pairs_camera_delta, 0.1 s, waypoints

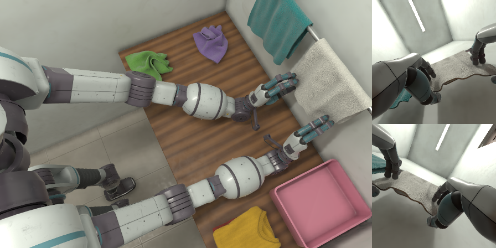R 471 -6 905, 77 -60 -24, -36 -8 -93, 51, tips 21 22 154, 30 94 155, 6 93 155. L 384 -144 952, 87 -37 -32, 41 19 89, 51, tips 21 -22 153, 30 -94 155, 6 -93 155. Base. Camera 1148, 0 -33 -94

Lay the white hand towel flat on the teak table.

R: position x=-2 y=+0 z=-1 grip=-8 thumb thumb_x=+0 thumb_y=+4 thumb_z=+0 index index_x=+0 index_y=-5 index_z=+0 middle middle_x=+0 middle_y=-5 middle_z=+0 | L: position x=-1 y=+0 z=-1 grip=-8 thumb thumb_x=+0 thumb_y=-4 thumb_z=+0 index index_x=+0 index_y=+5 index_z=+0 middle middle_x=+0 middle_y=+6 middle_z=+0 | base forward=+0 left=+0 turn_left=+0.0
